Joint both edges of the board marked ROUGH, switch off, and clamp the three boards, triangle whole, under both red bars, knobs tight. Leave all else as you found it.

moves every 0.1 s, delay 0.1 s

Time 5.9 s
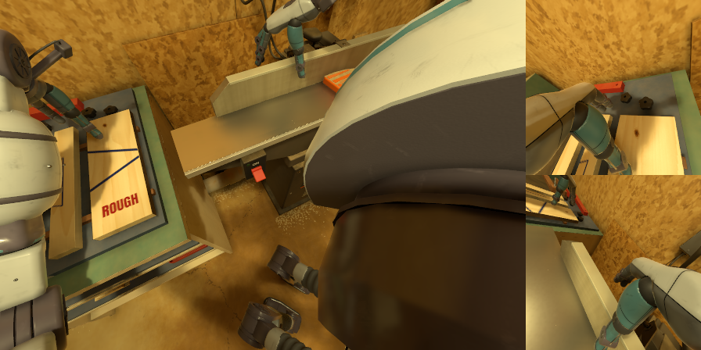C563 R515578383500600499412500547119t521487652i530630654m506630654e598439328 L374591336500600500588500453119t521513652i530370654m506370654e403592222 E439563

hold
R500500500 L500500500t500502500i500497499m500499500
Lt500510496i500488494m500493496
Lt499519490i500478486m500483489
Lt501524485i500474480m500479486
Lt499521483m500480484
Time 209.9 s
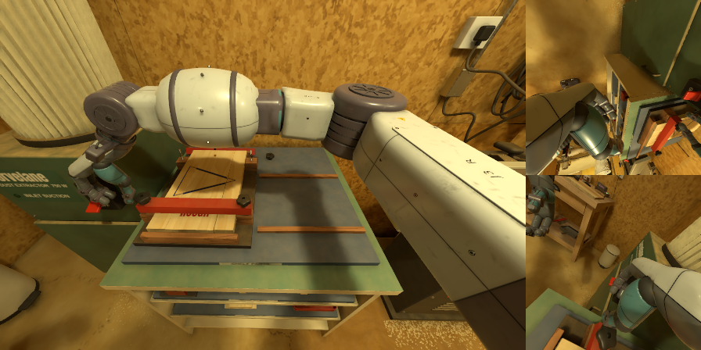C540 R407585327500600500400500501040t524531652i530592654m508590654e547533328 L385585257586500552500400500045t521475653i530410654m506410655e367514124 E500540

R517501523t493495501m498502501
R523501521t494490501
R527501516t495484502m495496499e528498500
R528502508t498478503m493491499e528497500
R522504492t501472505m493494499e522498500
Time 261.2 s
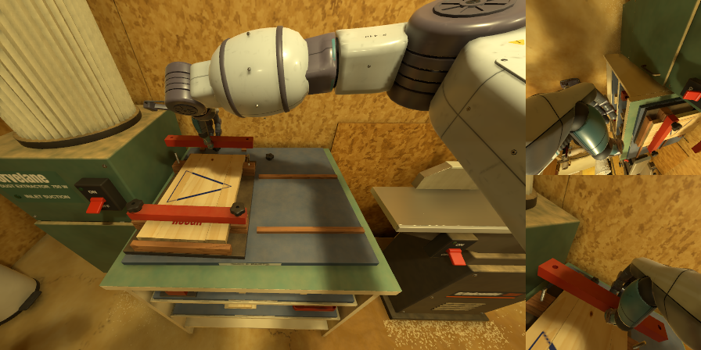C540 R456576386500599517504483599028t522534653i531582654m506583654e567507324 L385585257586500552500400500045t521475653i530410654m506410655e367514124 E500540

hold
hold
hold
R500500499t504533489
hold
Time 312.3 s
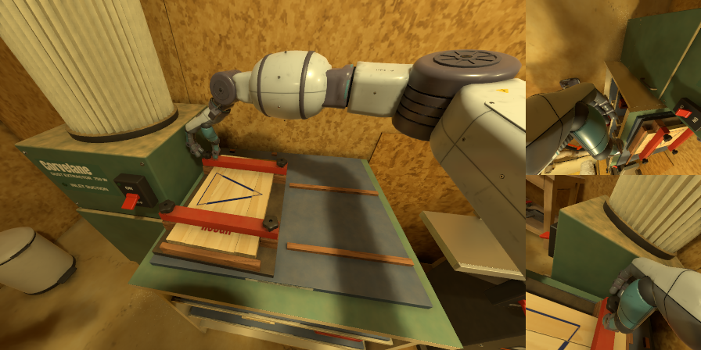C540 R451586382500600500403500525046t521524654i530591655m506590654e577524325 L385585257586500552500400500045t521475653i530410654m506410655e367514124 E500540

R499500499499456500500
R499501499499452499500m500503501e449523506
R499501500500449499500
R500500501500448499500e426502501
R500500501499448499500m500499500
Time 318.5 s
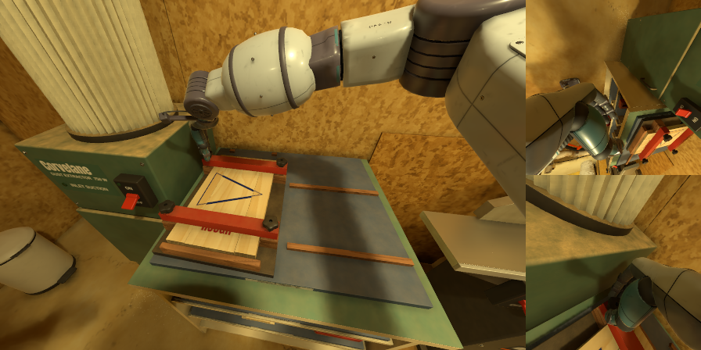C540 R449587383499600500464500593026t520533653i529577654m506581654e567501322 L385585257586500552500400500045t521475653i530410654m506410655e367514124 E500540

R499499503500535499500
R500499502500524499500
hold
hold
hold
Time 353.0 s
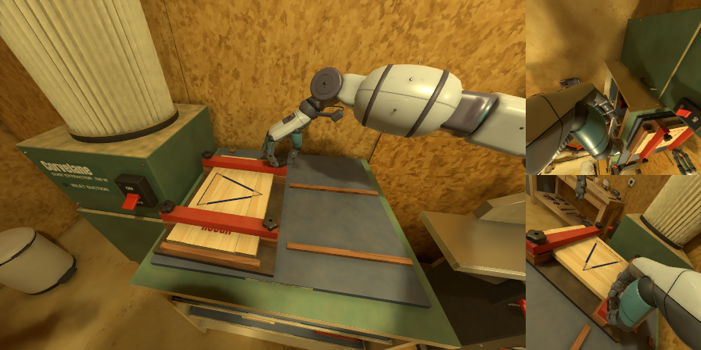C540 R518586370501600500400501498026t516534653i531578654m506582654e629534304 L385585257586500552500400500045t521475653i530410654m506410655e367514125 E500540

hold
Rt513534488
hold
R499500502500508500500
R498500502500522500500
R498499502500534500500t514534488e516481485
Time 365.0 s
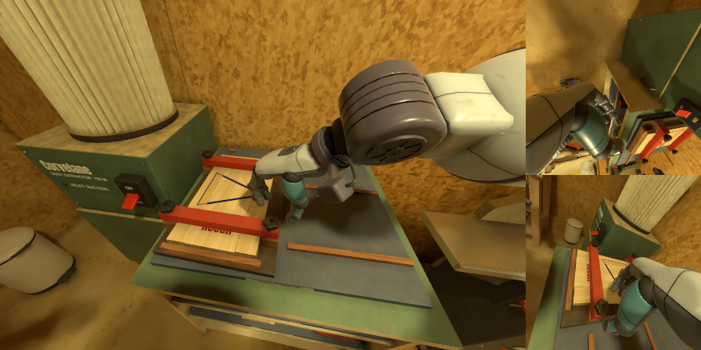C540 R511572310500600500423500564056t521520653i530596654m505596654e646523287 L385585257586500552500400500045t521475653i530410654m506410655e367514124 E500540

R552474503e537500446
R557478504e537505441
R560482505e534509439
R561482505499501499500e530510440
R562482504
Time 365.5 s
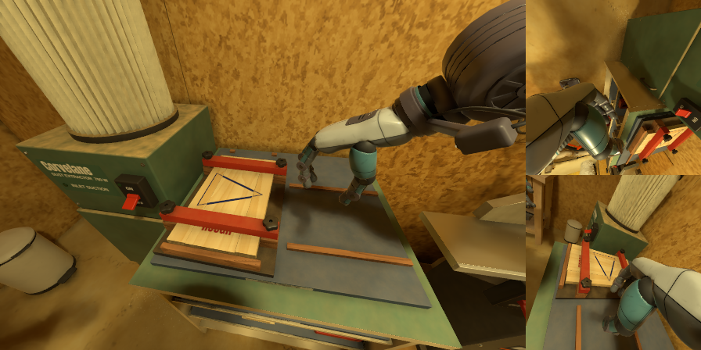C540 R537560312499600501423499564056t521520653i530596654m505596654e663524260 L385585257586500552500400500045t521475653i530410654m506410655e367514124 E500540

R561481504500502499500
R559483504
R556483504
R546487504499501499500
R532491503
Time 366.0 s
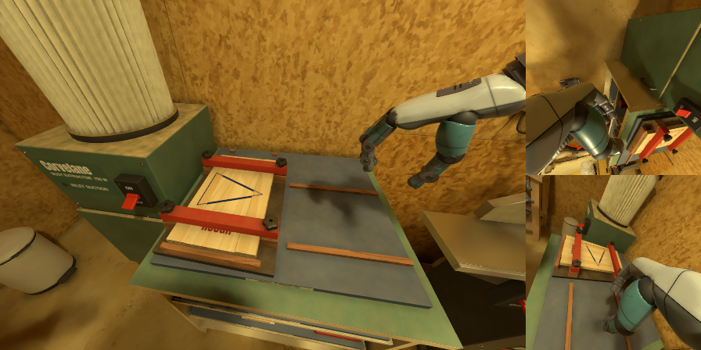C540 R568550314499600501424499565056t521520653i530596654m505596654e674530231 L385585257586500552500400500045t521475653i530410654m506410655e367514124 E500540

R517496502
hold
R501500501
R500500500
hold
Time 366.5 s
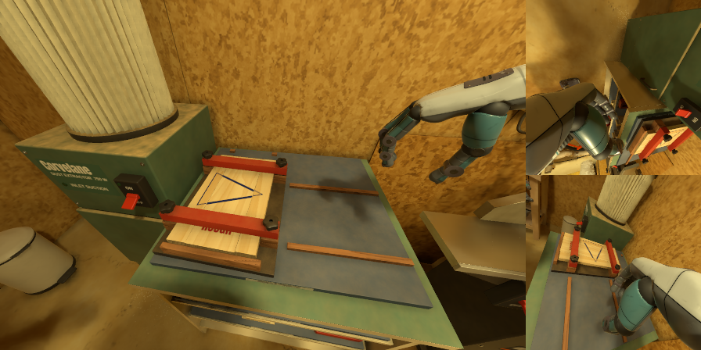C540 R573549315500600500425500566056t521520653i530596654m505596654e674531228 L385585257586500552500400500045t521475653i530410654m506410655e367514124 E500540

hold
hold
hold
hold
hold
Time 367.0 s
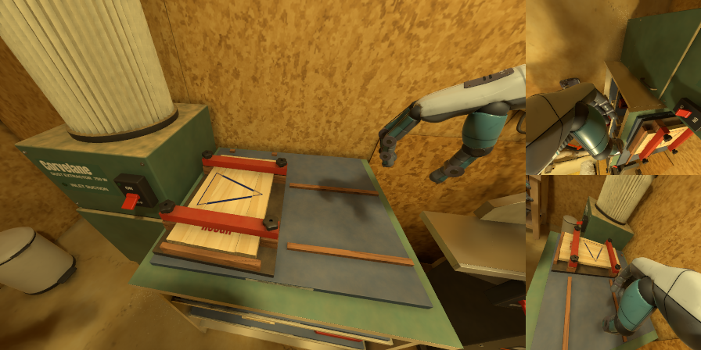C540 R573549315500600500425500566056t521520653i530596654m505596654e674531228 L385585257586500552500400500045t521475653i530410654m506410655e367514124 E500540

hold
hold
hold
hold
hold
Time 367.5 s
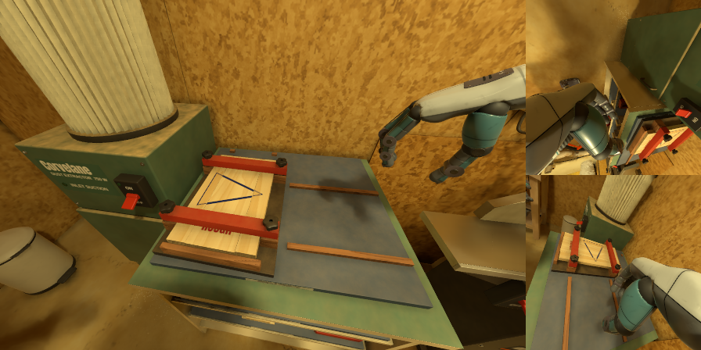C540 R573549315500600500425500566056t521520653i530596654m505596654e674531228 L385585257586500552500400500045t521475653i530410654m506410655e367514124 E500540

done
